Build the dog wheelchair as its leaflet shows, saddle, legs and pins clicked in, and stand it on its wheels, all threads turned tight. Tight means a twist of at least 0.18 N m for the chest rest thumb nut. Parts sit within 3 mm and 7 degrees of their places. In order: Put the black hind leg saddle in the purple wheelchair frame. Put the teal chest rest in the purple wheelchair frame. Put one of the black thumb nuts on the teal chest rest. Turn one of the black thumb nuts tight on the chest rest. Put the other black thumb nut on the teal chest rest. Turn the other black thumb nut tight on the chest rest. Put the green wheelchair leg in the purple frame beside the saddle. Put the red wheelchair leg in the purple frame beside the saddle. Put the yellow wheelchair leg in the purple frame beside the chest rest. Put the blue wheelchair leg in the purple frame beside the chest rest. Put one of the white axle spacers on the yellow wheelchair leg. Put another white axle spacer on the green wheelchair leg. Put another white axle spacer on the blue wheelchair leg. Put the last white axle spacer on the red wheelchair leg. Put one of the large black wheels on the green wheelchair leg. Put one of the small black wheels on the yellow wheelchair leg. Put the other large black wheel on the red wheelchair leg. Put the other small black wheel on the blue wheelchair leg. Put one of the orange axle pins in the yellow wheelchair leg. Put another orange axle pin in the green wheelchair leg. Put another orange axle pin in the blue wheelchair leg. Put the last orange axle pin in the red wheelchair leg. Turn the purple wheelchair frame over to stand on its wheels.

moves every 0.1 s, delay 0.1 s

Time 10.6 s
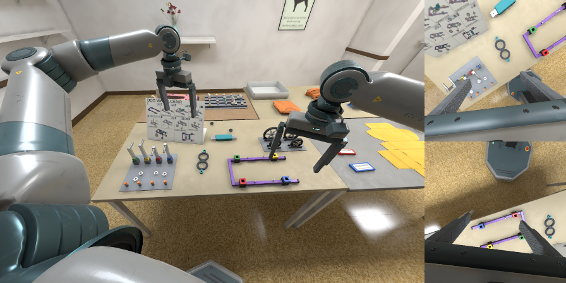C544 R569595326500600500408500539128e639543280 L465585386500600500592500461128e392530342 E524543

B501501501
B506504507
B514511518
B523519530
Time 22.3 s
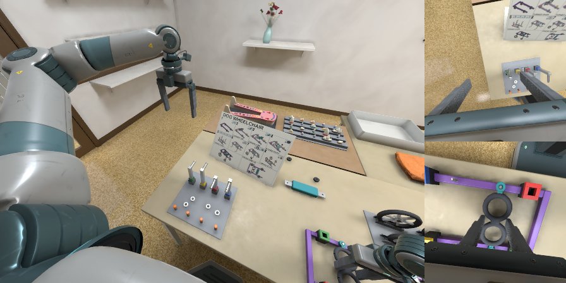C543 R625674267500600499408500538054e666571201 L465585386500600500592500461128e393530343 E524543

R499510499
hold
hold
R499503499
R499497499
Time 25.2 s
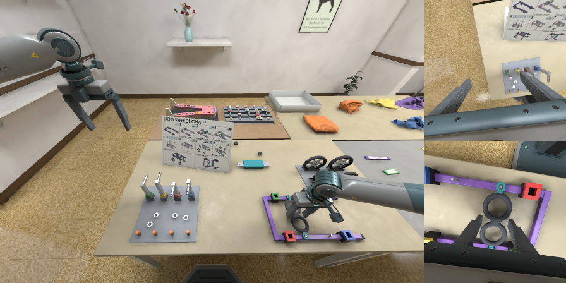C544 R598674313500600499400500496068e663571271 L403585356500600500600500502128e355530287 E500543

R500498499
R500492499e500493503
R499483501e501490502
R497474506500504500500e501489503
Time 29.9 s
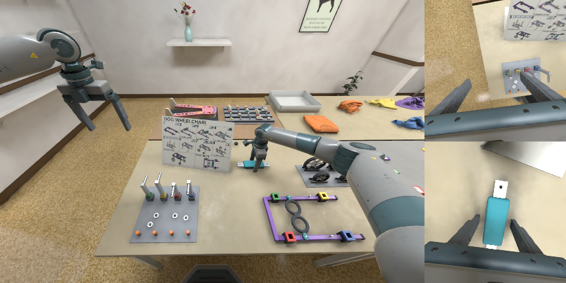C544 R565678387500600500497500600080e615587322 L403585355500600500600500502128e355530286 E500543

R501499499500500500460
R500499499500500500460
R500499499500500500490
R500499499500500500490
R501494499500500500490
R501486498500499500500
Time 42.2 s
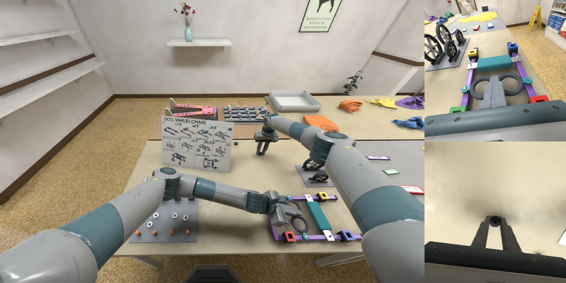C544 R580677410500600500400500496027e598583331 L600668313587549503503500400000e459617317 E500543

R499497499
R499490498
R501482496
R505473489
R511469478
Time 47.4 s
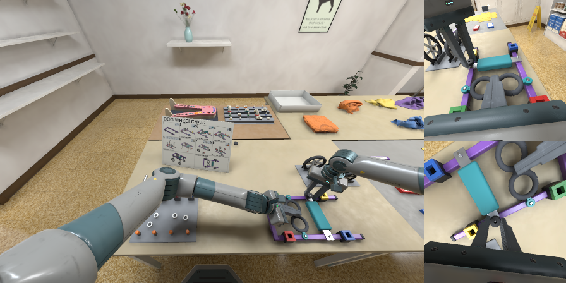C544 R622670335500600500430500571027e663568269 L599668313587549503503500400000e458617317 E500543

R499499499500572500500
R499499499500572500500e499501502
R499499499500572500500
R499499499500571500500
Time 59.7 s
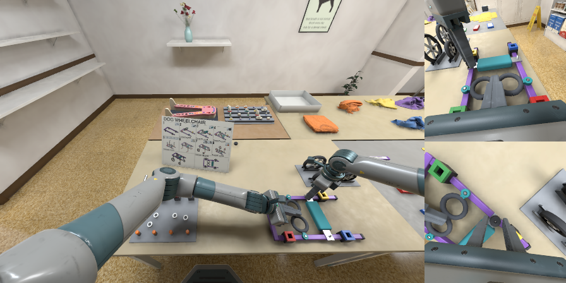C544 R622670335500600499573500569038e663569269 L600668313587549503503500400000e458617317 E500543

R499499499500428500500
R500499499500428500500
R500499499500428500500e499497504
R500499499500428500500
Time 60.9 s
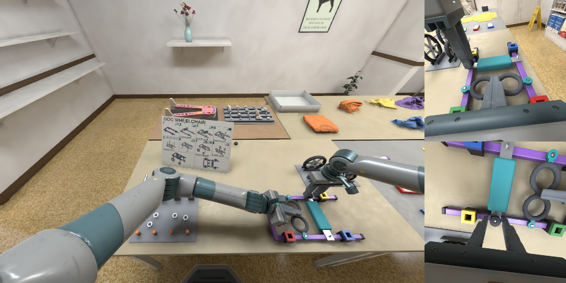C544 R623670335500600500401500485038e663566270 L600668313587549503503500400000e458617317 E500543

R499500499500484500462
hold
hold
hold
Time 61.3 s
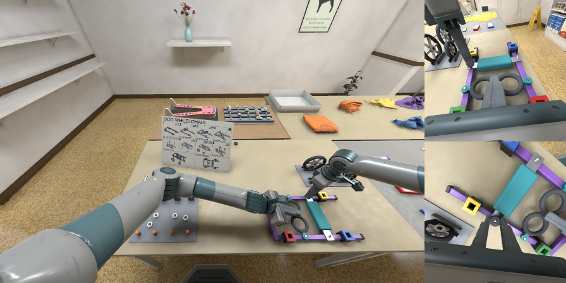C544 R622670335500600500411500454026e663566270 L600668313587549503503500400000e458617317 E500543

R499499499500513500500
R499499499500535500500
R499499499500556500500
R499499499500567500500
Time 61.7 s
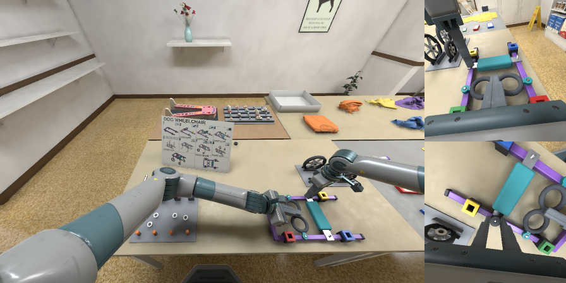C544 R622670335500600500403500475026e663567270 L600668313587549503503500400000e458617317 E500543

R499499499500571500500
R499499499500572500500e499501502
R499499499500572500500
R499499499500572500500
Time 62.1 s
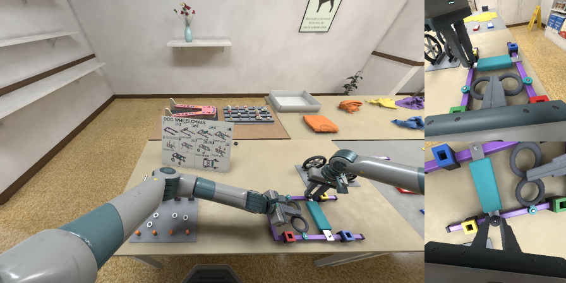C544 R622670335500600500411500545026e663567269 L599668313587549503503500400000e458617317 E500543

R499499499500572500500
R499499499500572500500
R499499499500572500500
R499499499500572500500e499502502
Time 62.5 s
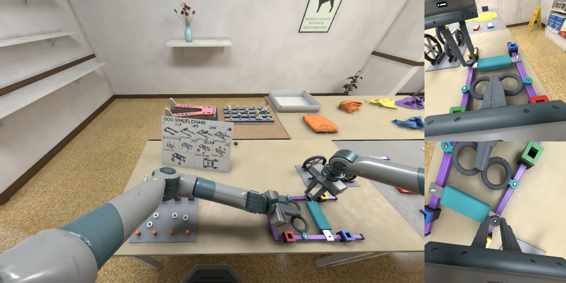C544 R623670335500600500475500597026e663568269 L599669313587549503503500400000e458617317 E500543

R499499499500572500500
R499499500500572500500
R499499500500572499500
R499499500500572499500
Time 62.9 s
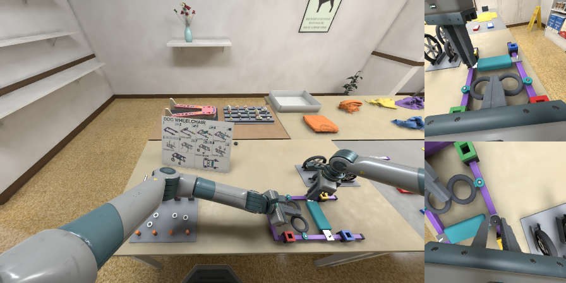C544 R623670335500600500556500583026e664569269 L600668313587549503503500400000e458617317 E500543

R499499500500572499500e499501503
R499499500500572499500
R499499500501572499500
R499499500500572499500
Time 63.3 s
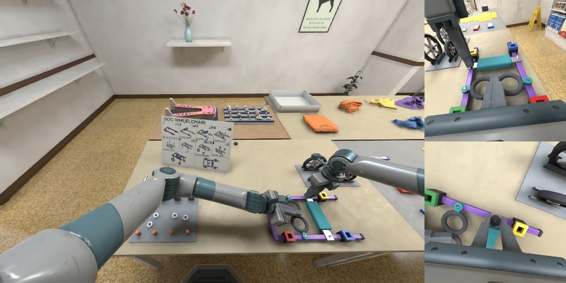C544 R622670335500600499599500514026e663569269 L599668313587549503503500400000e458617317 E500543

R499499500500572499500
R499499500500572499500
R499499500500572499500e499502502
R499499500500572499500
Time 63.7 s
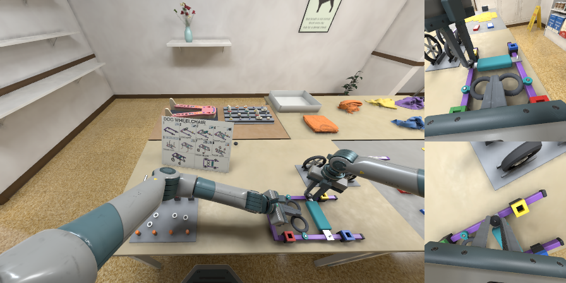C544 R622670335500600500569500427026e663570268 L599668313587549503503500400000e458617317 E500543

R500499500500572499500
R500499500500572499500
R500499499500572499500
R500499499500573499500e499501502
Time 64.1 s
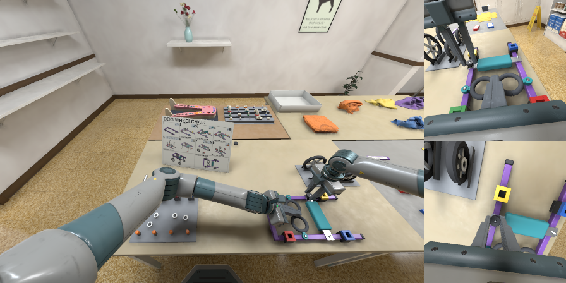C544 R622670335500600500491500400026e663571268 L600668313587549503503500400000e458617317 E500543

R500498499500560500500
R499498499500537500500
R499498499500516500500
hold
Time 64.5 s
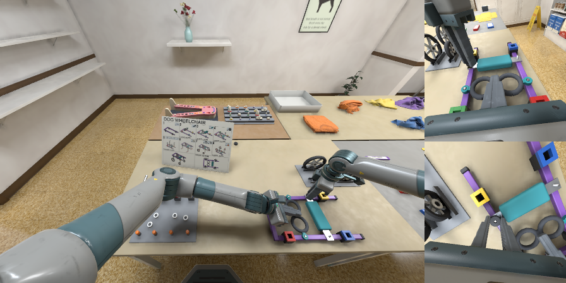C544 R622670335500600500436500423026e663571268 L600669313587549503503500400000e458617317 E500543

hold
hold
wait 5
R499497499500500500512
hold
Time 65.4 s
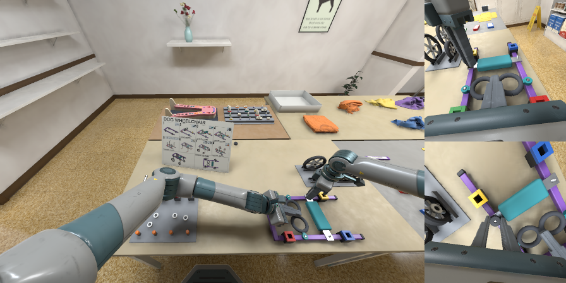C544 R622670335500600500433500426026e663571268 L599669313587549503503500400000e458617317 E500543

hold
R500499499
R500500499500487500500
R500500499500465500500
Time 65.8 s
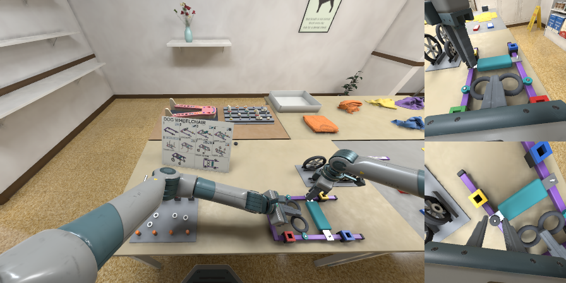C544 R622670335500600500435500424038e664571268 L600669313587549503503500400000e458617317 E500543

R500499499500444500500
R500499499500433500500
R499499499500429500500
R499499499500428500500e499498504
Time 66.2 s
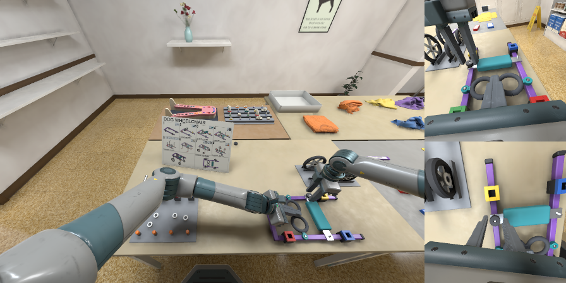C544 R623670335500600500489500401038e664571268 L600669313587549503503500400000e458617317 E500543

R499499500500428500500
R499499500500428500500
R500499499500428500500
R500499500500428501500
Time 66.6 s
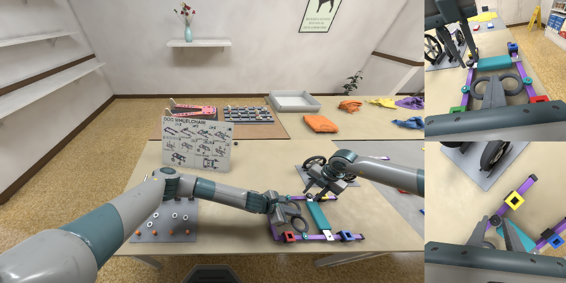C544 R622670335500600499567499426038e663570268 L600668313587549503503500400000e458617317 E500543

R500499499500428501500e500497502
R499499500500428501500
R499499499500428500500
R499499500500428500500
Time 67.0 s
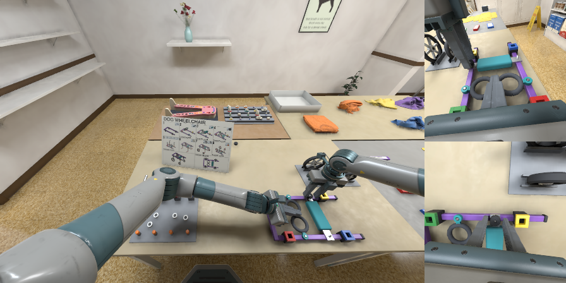C544 R622670335500600499600500501038e664569268 L600668313587549503503500400000e458617317 E500543

R499499499500428500500
R499499499500428501500e500496502
R500499499500428501500
R500499499500428501500
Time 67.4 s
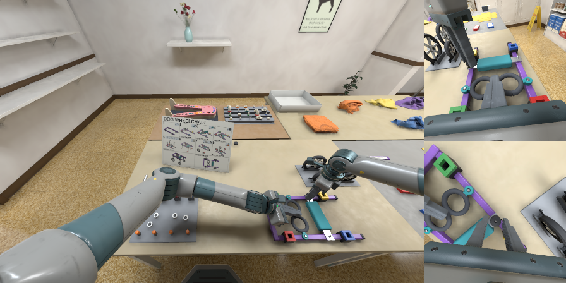C544 R622670335500600499565500576038e664569269 L600668313587549503503500400000e458617317 E500543

R500499499500428500500
R499499499500428500500
R499499499500428500500
R499499500500428500500e499498504
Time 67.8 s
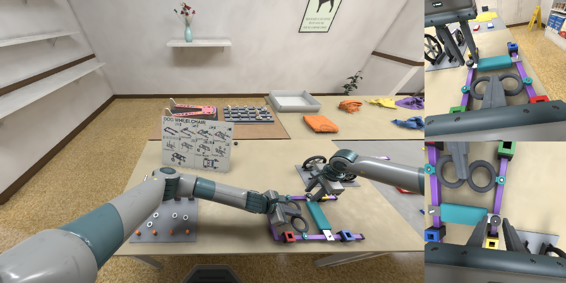C544 R622670335500600500486500599038e664568269 L600668313587549503503500400000e458617317 E500543

R499499500500428500500
R499499500500428500500
R500500499500428500500
R500499499500428500500
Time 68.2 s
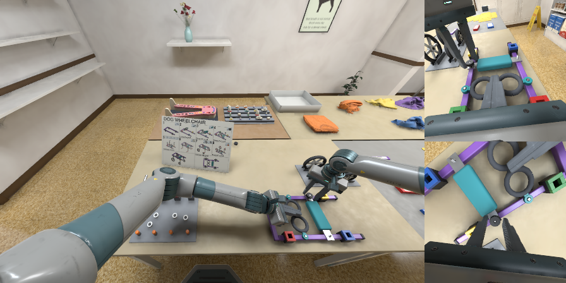C544 R622669335500600500411500546038e664567269 L600668313587549503503500400000e458617317 E500543

R500499499500428500500e499496504
R499499499500428500500
R499499500500441500500
R499499499500463500500
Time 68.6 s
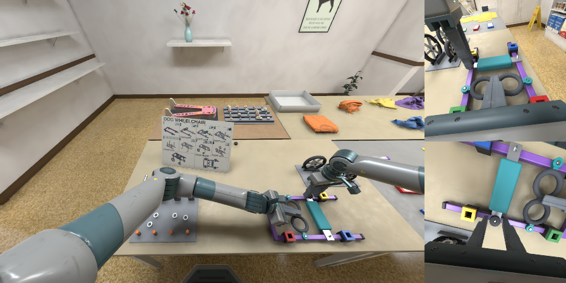C544 R622670335500600500403500475038e664566270 L600668313587549503503500400000e458617317 E500543

R500499499500484500462
hold
hold
hold
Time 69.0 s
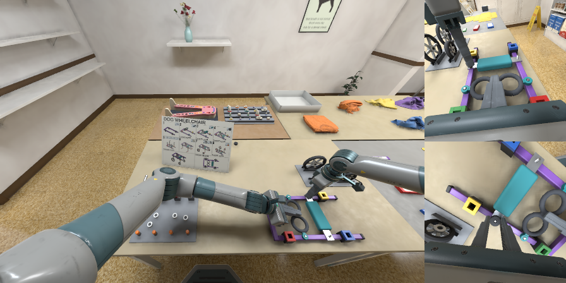C544 R622670335500600500411500454026e664566270 L600668313587549503503500400000e458617317 E500543

R499499499500513500500
R499499499500535500500
R499499499500556500500
R499499499500567500500
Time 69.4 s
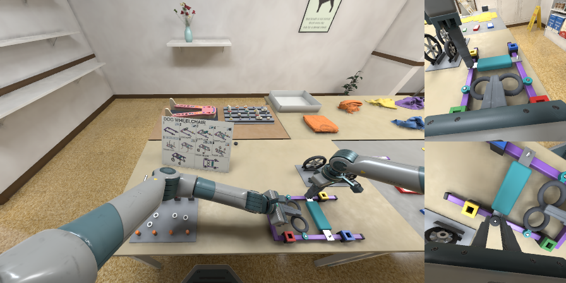C544 R622670335500600500403500475026e664566269 L600668313587549503503500400000e458617317 E500543

R499499499500571500500
R499499499500572500500
R499499499500572500500e499502502
R499499499499572500500
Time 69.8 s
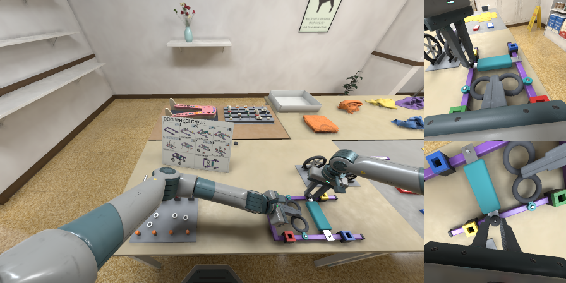C544 R622670335500600500416500554026e664568269 L599668313587549503503500400000e458617317 E500543

R499499499499572500500
R499499499499572500500
R499499499500572499500e499502502
R499499499500572499500
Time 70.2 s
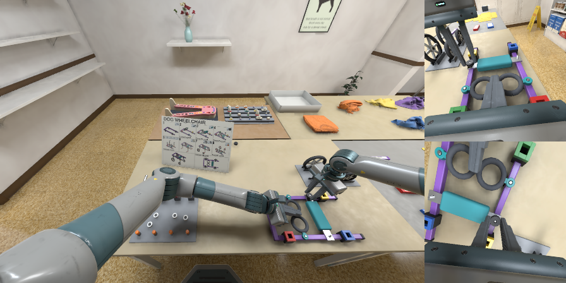C544 R622670335500600500485500599026e664568269 L599668313587549503503500400000e458617317 E500543

R499499499500572499500
R499499499500572500500
R499499499500572500500e499502502
R499499499500572500500
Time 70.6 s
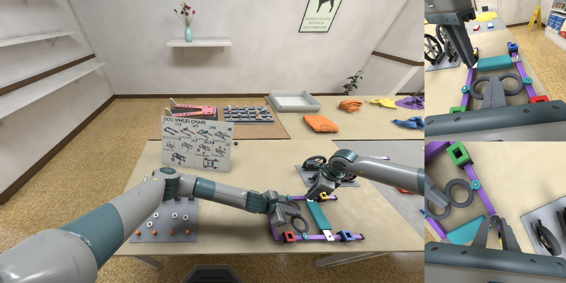C544 R622670335500600500564500577026e663569269 L599668313587549503503500400000e458617317 E500543

R499499499500572500500
R499499499500572500500
R499499499500572500500
R499499499500572500500e500500500
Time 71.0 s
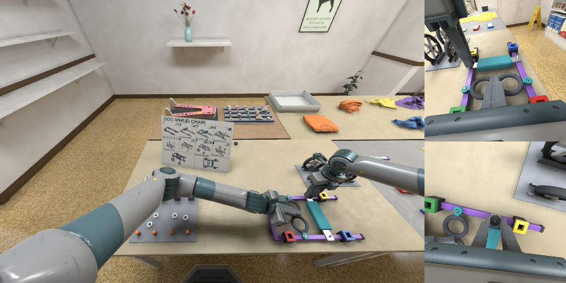C544 R622670335500600499600500493026e663570268 L599668313587549503503500400000e458617317 E500543

R499499499500572500500
R499499499500572499500
R499499499500572499500
R499499499500572499500
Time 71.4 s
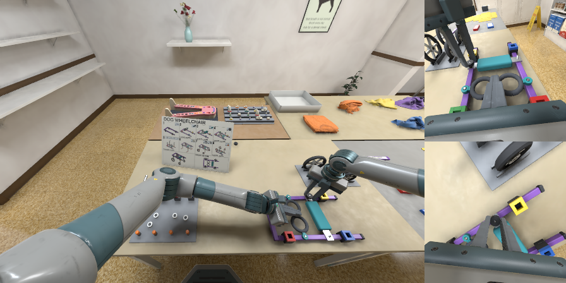C544 R622670335500600500569500428026e663570268 L599669313587549503503500400000e458617317 E500543

R499499499500573499500
R499499499500573500500e499502502
R499499499500572500500
R499498499500572500500
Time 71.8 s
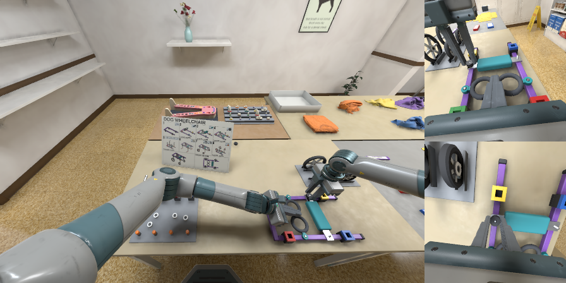C544 R622670335500600500480500402026e664571268 L600668313587549503503500400000e458617317 E500543

R499498499500559500500
R499498499500537500500
hold
R499498499500505500500
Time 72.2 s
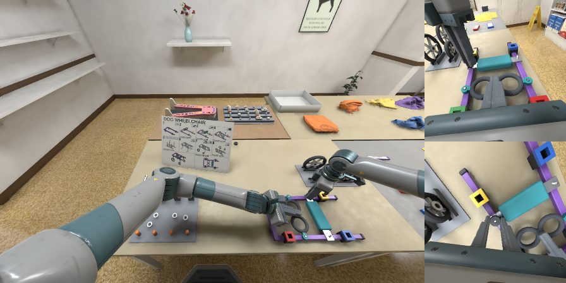C544 R622670335500600500435500424026e663571267 L599668313587549503503500400000e458617317 E500543

hold
hold
R499498499500500500512
hold
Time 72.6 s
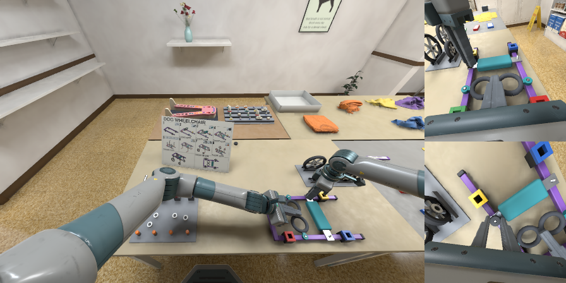C544 R622670335500600500433500426031e663571267 L599668313587549503503500400000e458617317 E500543

R500499499500496500500
R500500500500476500500
R500500500500454500500e499498504
R499499499500437500500
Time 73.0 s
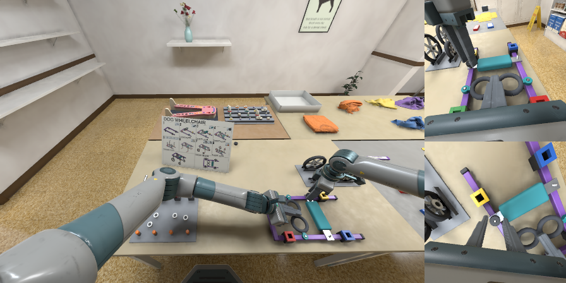C544 R622670335500600500444500417038e664571267 L600668313587549503503500400000e458617317 E500543

R499499499500430500500
R500499499500428500500
R500499499500428500500
R500499499500428500500
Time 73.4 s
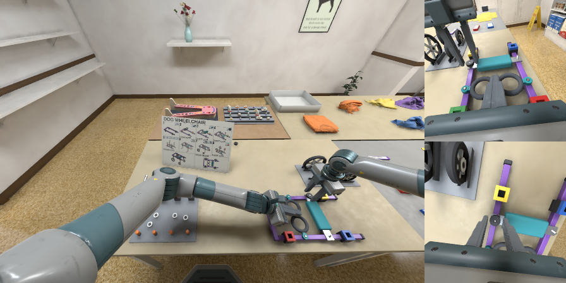C544 R622670335500600500521500402038e664571268 L600668313587549503503500400000e458617317 E500543

R499499499500428500500e500497502
R499499499500428500500
R499499500500428501500
R500499500500428501500
